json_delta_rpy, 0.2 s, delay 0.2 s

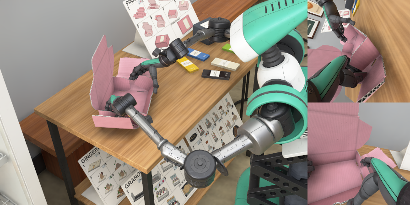R 638 -39 64, 26 39 -88, 85 -52 1, 96, tips 14 -22 118, 21 115 119, 4 116 119, -12 116 116, -28 113 96. L 704 147 31, 54 -2 -84, -1 100 -3, 0, tips 14 -39 124, 21 -52 125, 4 -51 124, -12 -51 121, -27 -51 109. Base. Camera 213 1254 1040, 22 -75 -62, -97 -24 -6

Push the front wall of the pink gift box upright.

{"right": {"position": {"x": 0.9, "y": 0.4, "z": 5.0}, "rotation": {"roll": -1.9, "pitch": -3.5, "yaw": 0.1}}, "left": {"position": {"x": 0.0, "y": -0.1, "z": -2.4}}}
